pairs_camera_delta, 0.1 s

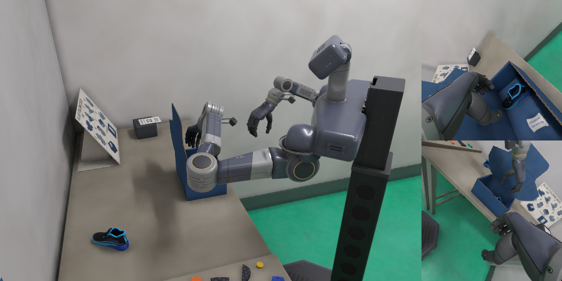R 230 -37 1556, 2 89 46, -89 22 -39, 50, tips 15 14 124, 21 79 125, 4 80 125, -13 80 122, -27 82 109. L -54 35 1429, -21 90 39, 27 44 -86, 54, tips 15 -12 124, 21 -81 125, 4 -81 125, -13 -81 121, -27 -83 110. Base. Camera 816, -2 -89 -46

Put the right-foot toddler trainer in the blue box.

R: position x=+0 y=+0 z=+0 thumb thumb_x=+0 thumb_y=+0 thumb_z=+0 index index_x=+0 index_y=+0 index_z=+0 ring ring_x=+0 ring_y=+0 ring_z=+0 little little_x=+0 little_y=+0 little_z=+0 | L: position x=+13 y=-9 z=-47 rotation rx=-0.1 ry=-1.8 rz=-0.9 grip=+1 thumb thumb_x=+0 thumb_y=+0 thumb_z=+0 index index_x=+0 index_y=+0 index_z=+0 middle middle_x=+0 middle_y=+0 middle_z=+0 ring ring_x=+0 ring_y=-1 ring_z=+0 little little_x=+0 little_y=-1 little_z=-1 | base forward=+0 left=+0 turn_left=+0.0
